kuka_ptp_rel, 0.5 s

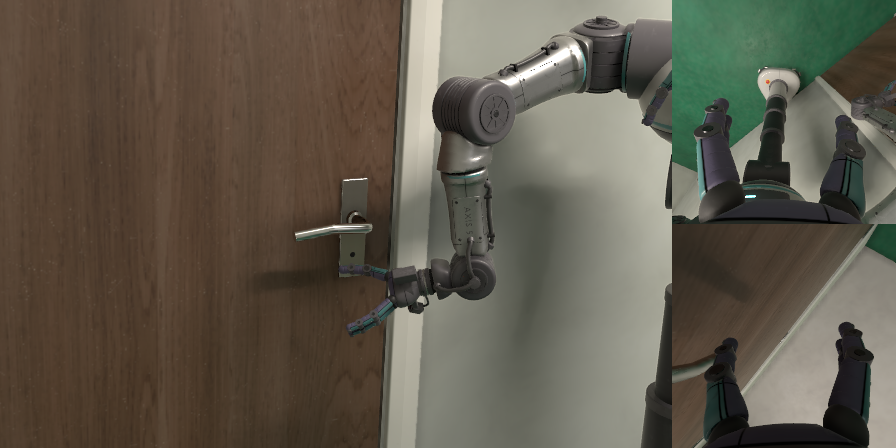R joints 80 32 9 90 -141 -83 49, 266 -452 941, 29 -92 -27, 63 40 -67, 83, tips 0 -46 98, 8 49 97, -8 49 97. L joints 123 3 78 75 125 90 -21, 325 -26 1240, 0 0 -100, 0 -100 0, 83, tips 0 50 96, 8 -49 97, -8 -49 97. Torso joints 489. Camera 1637 60 1452, -90 -35 -27, -37 93 4

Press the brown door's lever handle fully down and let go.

R: PTP_REL {A1 1.34, A2 -6.63, A3 6.87, A4 4.37, A5 7.22, A6 -8.25, A7 -2.00}
R: SET_thumb({thumb_x 0.0, thumb_y -1.4, thumb_z -0.2})
L: PTP_REL {A1 0.10, A2 0.05, A3 0.05, A4 0.00, A5 0.06, A6 0.09, A7 0.00}
